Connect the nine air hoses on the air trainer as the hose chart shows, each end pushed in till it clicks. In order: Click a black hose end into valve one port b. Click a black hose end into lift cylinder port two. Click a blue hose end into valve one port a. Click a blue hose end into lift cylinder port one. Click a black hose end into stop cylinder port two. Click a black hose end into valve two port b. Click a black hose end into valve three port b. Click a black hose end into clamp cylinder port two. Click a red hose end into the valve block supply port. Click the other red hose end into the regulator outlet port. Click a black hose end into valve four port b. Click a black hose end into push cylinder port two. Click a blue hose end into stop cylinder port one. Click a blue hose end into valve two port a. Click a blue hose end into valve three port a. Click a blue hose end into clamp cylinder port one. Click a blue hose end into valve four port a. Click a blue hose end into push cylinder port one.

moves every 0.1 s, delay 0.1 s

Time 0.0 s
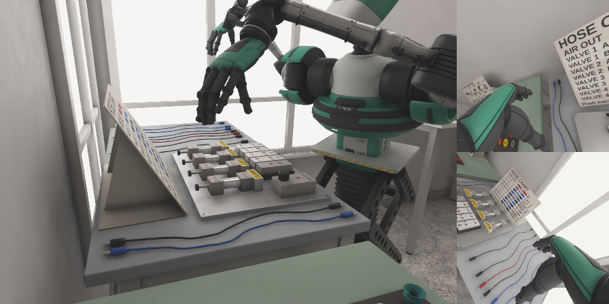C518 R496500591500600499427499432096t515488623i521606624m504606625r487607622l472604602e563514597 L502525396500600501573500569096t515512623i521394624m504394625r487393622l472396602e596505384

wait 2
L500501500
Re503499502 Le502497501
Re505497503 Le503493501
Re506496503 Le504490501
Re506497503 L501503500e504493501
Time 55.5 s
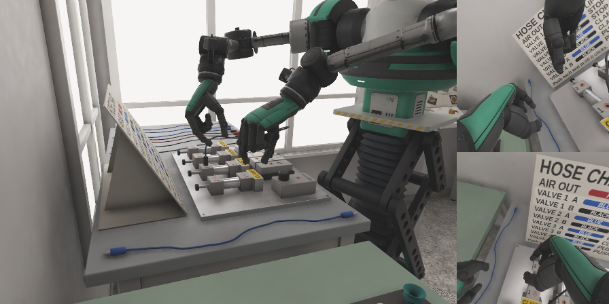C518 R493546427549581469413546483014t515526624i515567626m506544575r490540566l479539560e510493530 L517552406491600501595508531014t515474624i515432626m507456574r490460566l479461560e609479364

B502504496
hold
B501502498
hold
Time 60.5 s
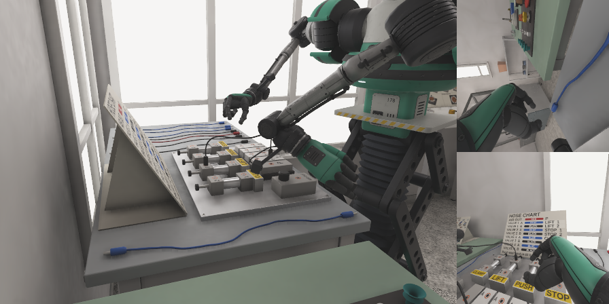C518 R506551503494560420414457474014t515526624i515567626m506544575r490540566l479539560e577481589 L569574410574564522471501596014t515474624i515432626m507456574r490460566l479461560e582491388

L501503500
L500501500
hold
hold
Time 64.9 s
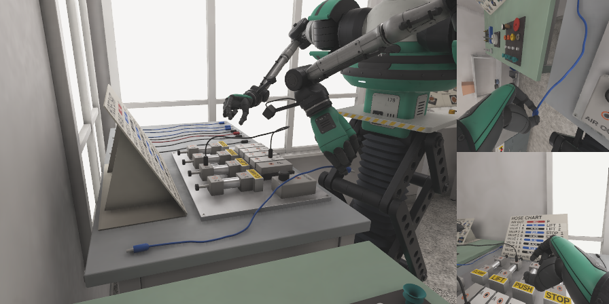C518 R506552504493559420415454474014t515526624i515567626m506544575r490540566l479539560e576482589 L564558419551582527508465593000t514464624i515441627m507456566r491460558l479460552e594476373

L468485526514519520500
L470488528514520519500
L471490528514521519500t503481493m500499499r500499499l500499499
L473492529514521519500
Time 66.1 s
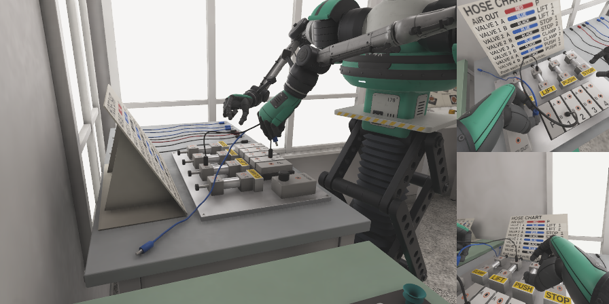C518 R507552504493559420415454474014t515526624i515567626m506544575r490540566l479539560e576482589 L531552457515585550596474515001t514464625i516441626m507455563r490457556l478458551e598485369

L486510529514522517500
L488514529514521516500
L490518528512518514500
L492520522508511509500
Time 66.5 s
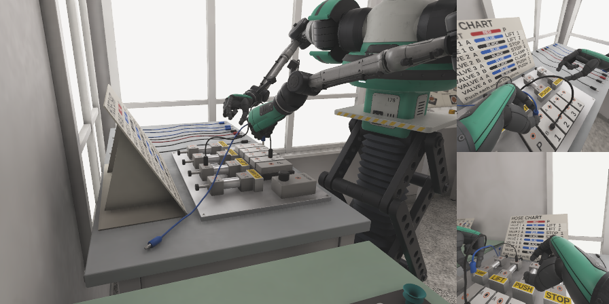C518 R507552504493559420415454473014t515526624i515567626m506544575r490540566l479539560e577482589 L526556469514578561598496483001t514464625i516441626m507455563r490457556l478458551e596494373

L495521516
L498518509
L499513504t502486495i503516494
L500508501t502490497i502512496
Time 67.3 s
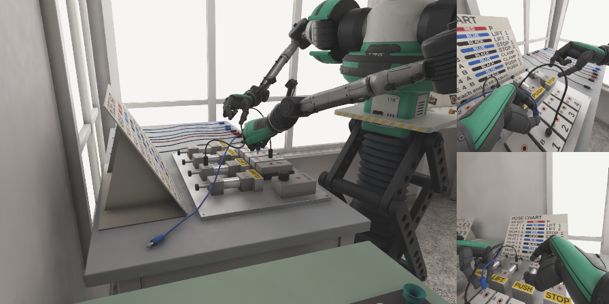C518 R507552504493559420415454474014t515526624i515567626m506544575r490540566l479539560e576482589 L524564474513577563598500479002t515465625i516441627m507455563r490457556l478458551e593500377

hold
hold
L499502500497500498500
L498504500494500497500
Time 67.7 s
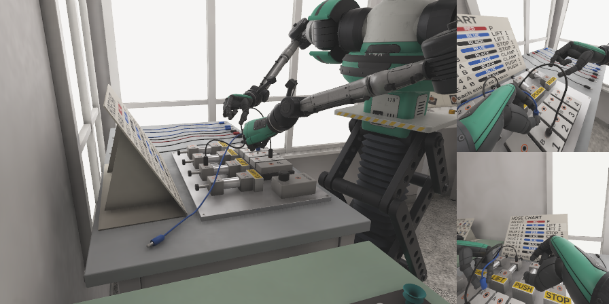C518 R507552504493559420415454473014t515526624i515567626m506544575r490540566l479539560e576482589 L524565473514577562598499479002t515465625i516441627m507455563r490457557l478458551e593500377

L498505500495500498500e492494507
L499505500
hold
L500501500
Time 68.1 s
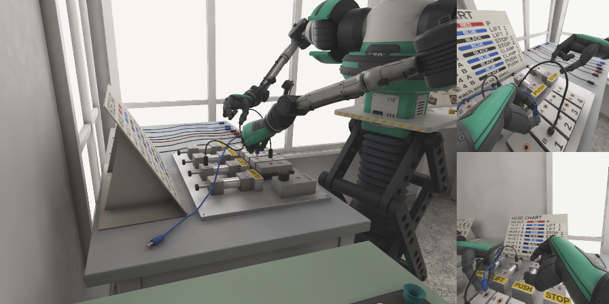C518 R506552504493559420415454474014t515526624i515567626m506544575r490540566l479539560e576482589 L524567473516580558598496479002t515465625i516441627m507455563r490457557l478458551e591498379

hold
hold
hold
hold
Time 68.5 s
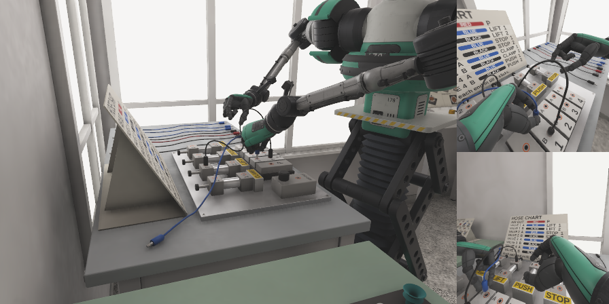C518 R506552504493559420415454474014t515526624i515567626m506544575r490540566l479539560e576482589 L524567473515580558598496479002t515465625i516441626m507455563r490457557l478458551e591498379

hold
L501502500
L501504500
L500504500
L500502500
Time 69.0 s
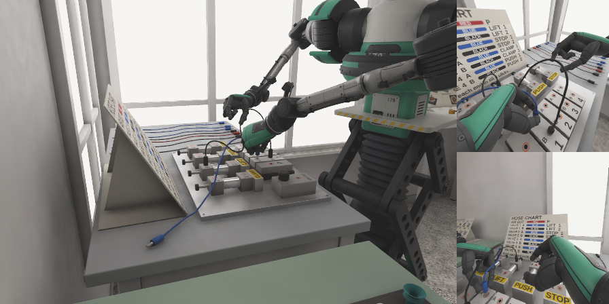C518 R507552504493559420415454474014t515526624i515567626m506544575r490540566l479539560e576482589 L524568473515580558598496479002t515465625i516441626m507455563r490457557l478458551e591499379

L500502500
hold
hold
L500501500
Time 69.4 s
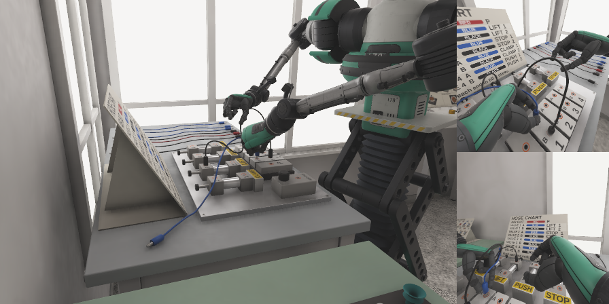C518 R507552504493559420415454474014t515526624i515567626m506544575r490540566l479539560e576482589 L524568473515580559598496479002t515465625i516441626m507455563r490457557l478458551e591499379

hold
Lt501488497i502513496
Lt501487496i502515495
Lt501485495i502517494r499500499
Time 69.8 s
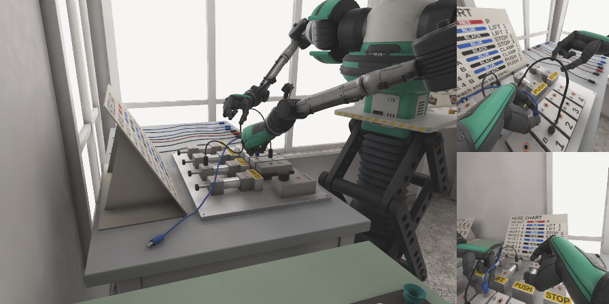C518 R507552504493559420415454474014t515526624i515567626m506544575r490540566l479539560e576482589 L524568473515580558598496479002t515465625i516441627m507455563r490457557l478458551e591499379

Lt501483494i502518493
Lt502482494i503520493
Lt502477491i504524490
L501502499t503472488i506529486
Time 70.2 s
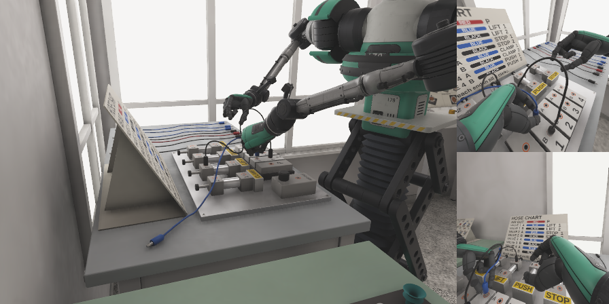C518 R507552504493559420415454474014t515526624i515567626m506544575r490540566l479539560e576482589 L524569473515580558598496479001t515464625i517441627m507455563r489457556l478458551e591499379

L501502499501500500500t503471488i505530486
L500502500
L500503500i505530486
L501504500
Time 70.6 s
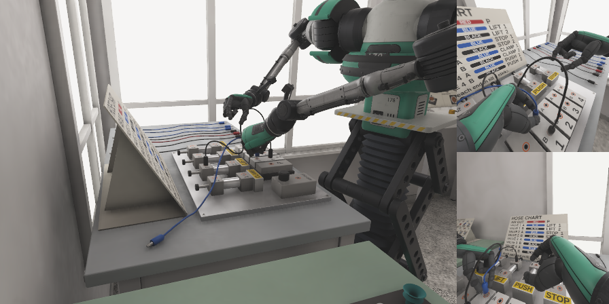C518 R507552504493559420415454474014t515526624i515567626m506544575r490540566l479539560e576482589 L524569473515579559598497479001t514464625i516442626m507455563r489457556l478458551e591500379

L501505499
L501505499
L500506499
hold
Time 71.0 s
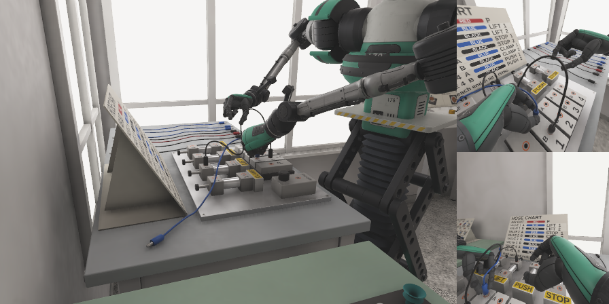C518 R507552504493559420415454474014t515526624i515567626m506544575r490540566l479539560e576482589 L524570473515579559598497479001t514464625i516442627m507455563r489457556l478458551e591500379

hold
hold
L501506500t504470486i506532484
L501508500
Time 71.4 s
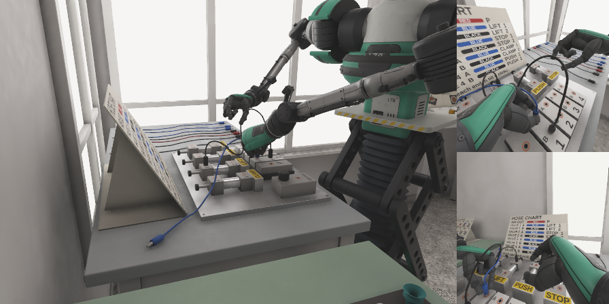C518 R507552504493559420415454474014t515526624i515567626m506544575r490540566l479539560e576482589 L524570473515579560598497479001t515464625i516442626m507455563r489457556l478458551e591501379

L501510499499500499500t504469486i506533484
L501511498
L502512498
L502512498
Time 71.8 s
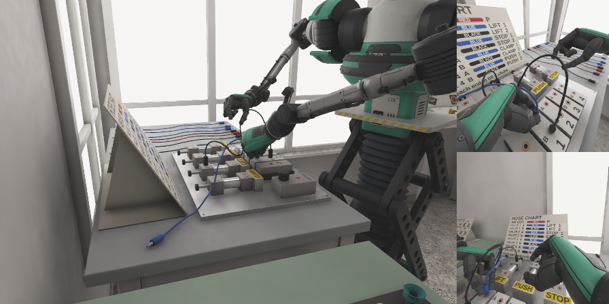C518 R507552504493559420415454474014t515526624i515567626m506544575r490540566l479539560e576482589 L524571473515579560598497479000t516463624i516441627m507455563r489457556l478458551e591501379

L502510499
L502510498
hold
hold
hold
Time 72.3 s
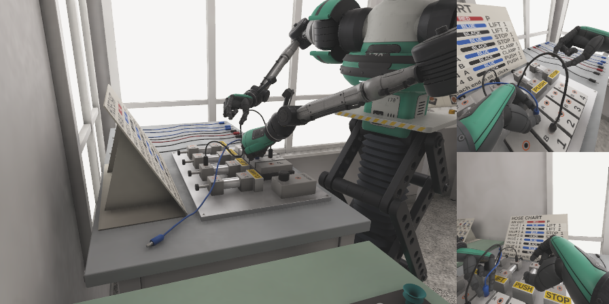C518 R507552504493559420415454474014t515526624i515567626m506544575r490540566l479539560e576482589 L524572473515579560598497479000t516463625i516442627m507455563r489457556l478458551e591501379

L502506499
L501502499
L501499500
L501497500
hold
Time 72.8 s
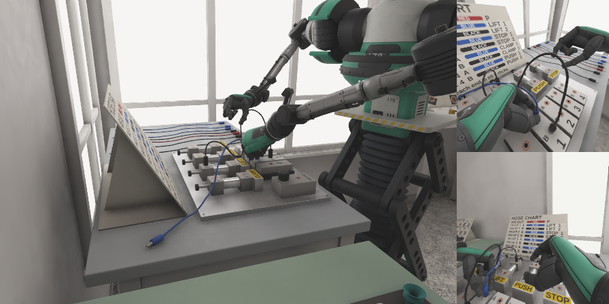C518 R506552504493559420415454474014t515526624i515567626m506544575r490540566l479539560e576482589 L524571473516579559598496479000t515463624i516441627m507455563r489457556l478458551e591501379

hold
hold
L500499499t503479491i505524489m500500502r500501502l500501501
Lt501496497i501506496m500503505r501503504l501502506
L500498498t501509500i500493499m500501507r501502508l501502505
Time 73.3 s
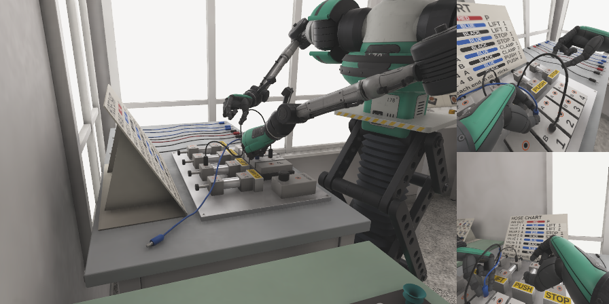C518 R506552504493559420415454474014t515526624i515567626m506544575r490540566l479539560e577482589 L524571473516579559598496479001t515464624i515440626m507455565r490458558l478460553e591501379

L499493494t500511500i499492499m499501508r500501505
L498485488t500511501i499492500m499500506l500500502
L497475481t500505500i500496500r500500502
L496467476500499499500t500501500i500499500m500500502r500500502l500500502
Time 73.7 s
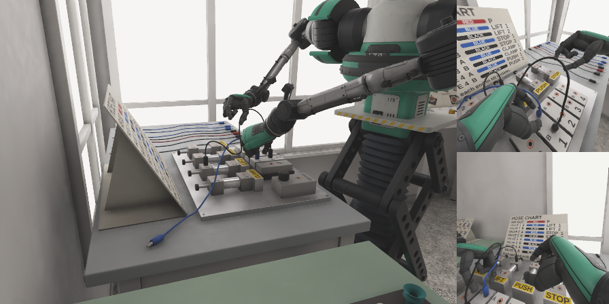C518 R507552504493559420415454473014t515526624i515567626m506544575r490540566l479539560e577482589 L523566469516579559598496479015t515475624i515432625m506457573r490459563l478461557e592496376

L495465476499493495500r500500502
L496468478498486491500r500500502l500500502
L496474483497479488500
L497480486498474487500
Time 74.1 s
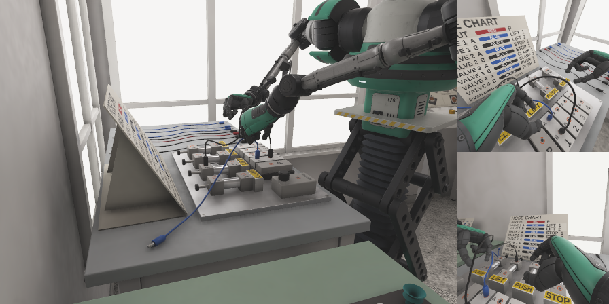C518 R507552503493559420415454473014t515526624i515567626m506544575r490540566l479539560e576482589 L522553460513579560599485498015t515474624i515432625m506457574r490460566l478461559e596485372

L497485489499472488500
L497488490499471490500
L496489492499470492500e496490504
L496491494499469493500e493490507
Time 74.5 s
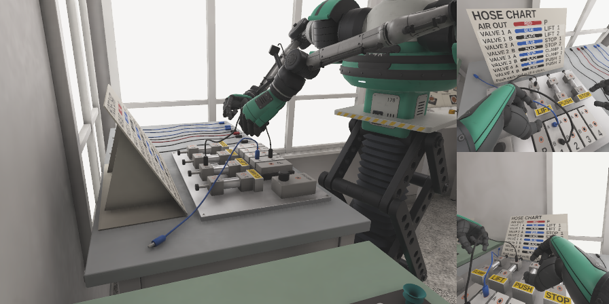C518 R507552503493559420415454473014t515526624i515567626m506544575r490540566l479539560e577482589 L520547455500579562588471538015t515474624i515432625m506457574r490460566l478461559e595480372

L496492495499469493500
L496493495499470493500
L496495495499470493500
L496495495499469493500
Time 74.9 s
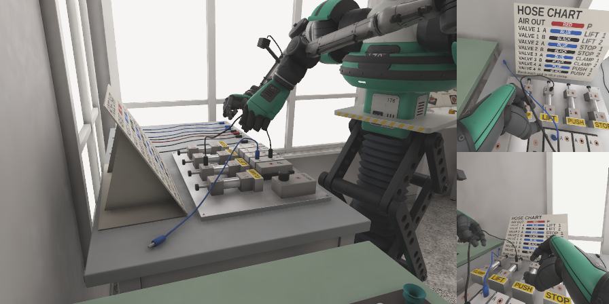C518 R507552504493559420415454474014t515526624i515567626m506544575r490540566l479539560e577482589 L517544452481580556560464571015t515474624i515432625m506457574r490460566l478461559e591478377

L496495495499469493500
L495495496500470493500
L495496497500470492500
L495497497501470492500
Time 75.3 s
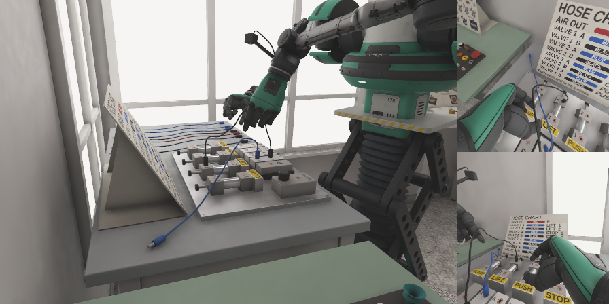C518 R507552504493559420415454474014t515526624i515567626m506544575r490540566l479539560e577482589 L515542450467583544520460590015t515474624i515432625m506457574r490460566l478461559e585477385

L495497497502470493500
L495497496503470493500
L494497496503470493500e489513519
L494497495504470493500e490516518
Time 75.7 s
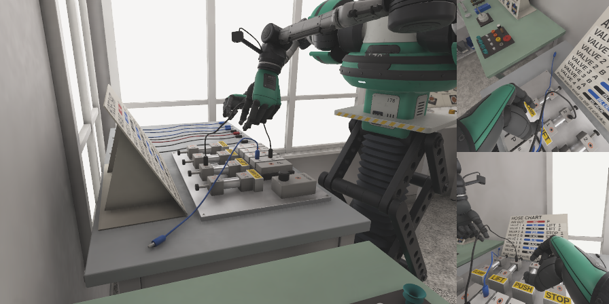C518 R507552504493559420415454474014t515526624i515567626m506544575r490540566l479539560e577482589 L512541448459586531476457587015t515474624i515432625m506457574r490460566l478461559e580479392

L494498496505470493500
L494498496506470494500
L494498496506470495500
L493498495507471495500e496501511
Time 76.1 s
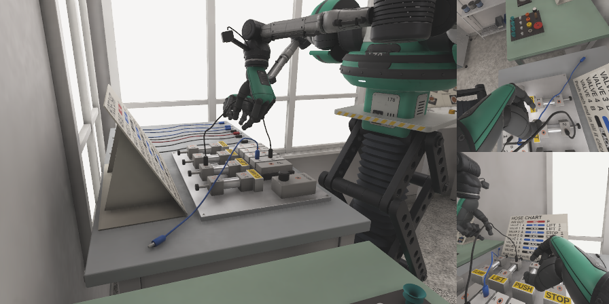C518 R506552504493559420415454474014t515526624i515567626m506544575r490540566l479539560e576482589 L510540445456588519438455564015t515474624i515432625m506457574r490460566l478461559e577483399

L493498495508471496500
L493498495508470497500
L494498495508470497500
L494499495508471498500
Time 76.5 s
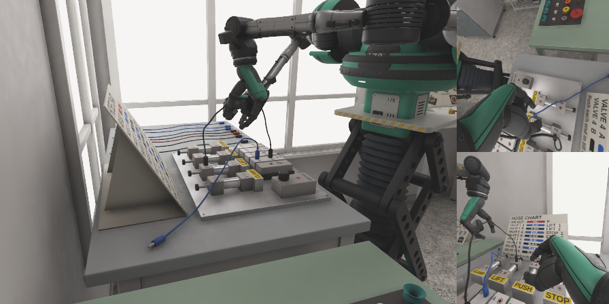C518 R506552504493559420415454473014t515526624i515567626m506544575r490540566l479539560e577482589 L507540443455589510415454527015t515474624i515432625m506457574r490460566l478461559e576485402

L493499495509471499500
L493499495509470500500
L493499495509470501500e503502492
L493499495509470502500
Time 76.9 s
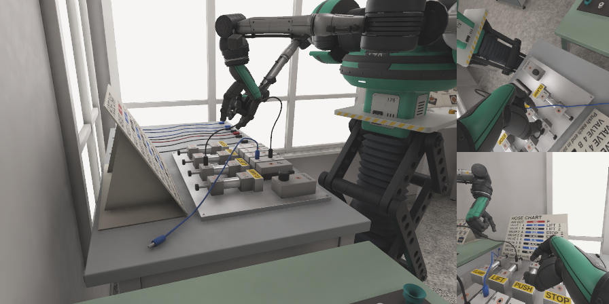C518 R506552504493559420415454474014t515526624i515567626m506544575r490540566l479539560e577482589 L504539441453588501413454483015t515474624i515432625m506457574r490460566l478461559e576486401

L492499495508471503500
L493499495508471504500e505501485
L493499495508471504500e507497483
L492499495508470505500e508498482
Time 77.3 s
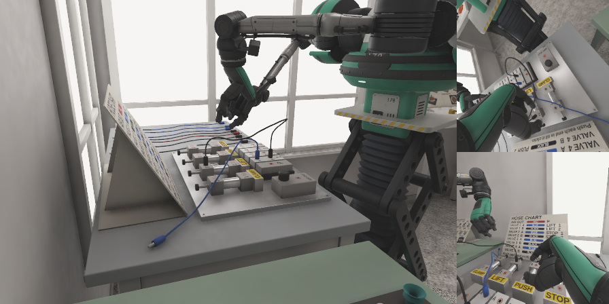C518 R506552504493559420415454474014t515526624i515567626m506544575r490540566l479539560e576482589 L500539438451587490431455444015t515474624i515432625m506457574r490460566l478461559e578486395

L492499495508470506500
L493499495507471506500
L493499496507471507500
L492500496506470507500
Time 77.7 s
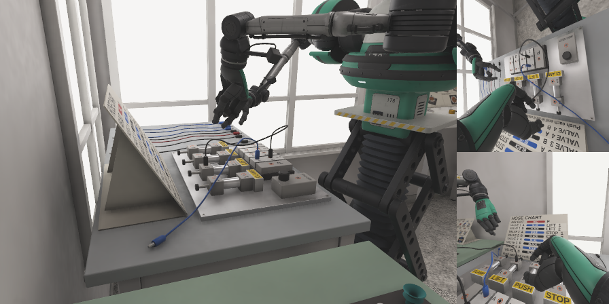C518 R506552504493559420415454473014t515526624i515567626m506544575r490540566l479539560e577482589 L497539436451584477466457416015t515474624i515432625m506457574r490460566l478461559e582487389

L492500496505470508500
L492500496504471508500e507501490
L493500496504471508500e506502492
L493500498504470508500
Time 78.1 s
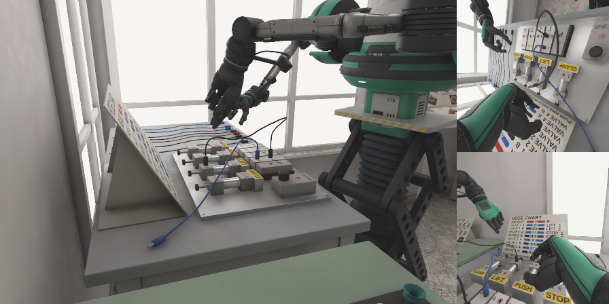C518 R507552504493559420415454473014t515526624i515567626m506544575r490540566l479539560e576482589 L494539434455581462509462408015t515474624i515432625m506457574r490460566l478461559e584487385

L493501498503471508500
L494501499502474508500
L496500499501480506500
L499499500500486504500
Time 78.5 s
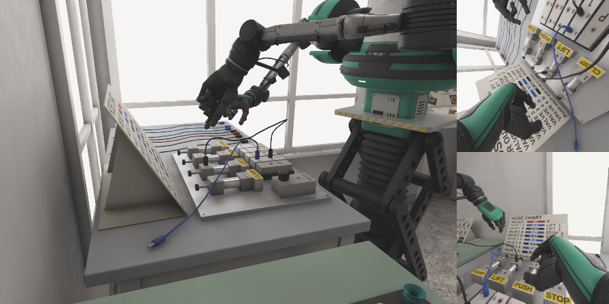C518 R506552504493559420415454474014t515526624i515567626m506544575r490540566l479539560e576482589 L492539433463578449545467417015t515474624i515432625m506457574r490460566l478461559e584486385

L500499500500493502500
L500500500500498501500
hold
hold
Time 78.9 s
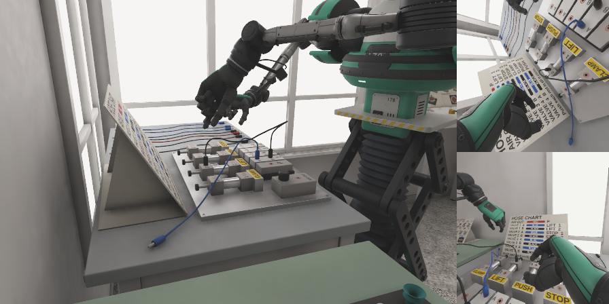C518 R507552504493559420415454473014t515526624i515567626m506544575r490540566l479539560e576482589 L492539432465577447551468420015t515474624i515432625m506457574r490460566l478461559e584486386

B500500499
B496496490
B490489474
B483482456
B479477443
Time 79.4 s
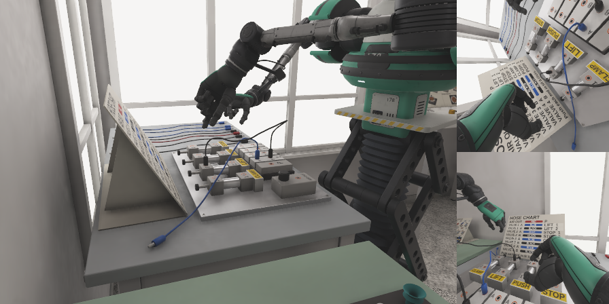C518 R508552511489560421414454477014t515526624i515567626m506544575r490540566l479539560e585482597 L490539441463578449547469417015t515474624i515432625m506457574r490460566l478461559e579486394

B475474436
B475475437
L501499499 B478478444
B484483457
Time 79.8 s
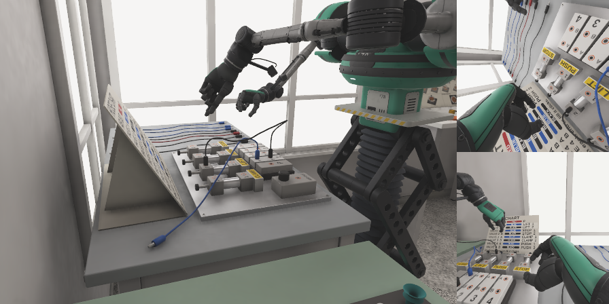C518 R520552547475559423411454493014t515526624i515567626m506544575r490540566l479539560e610481615 L490539481454577456531468411015t515474624i515432625m506457574r490460566l478461559e568486416

B491490474
hold
hold
hold
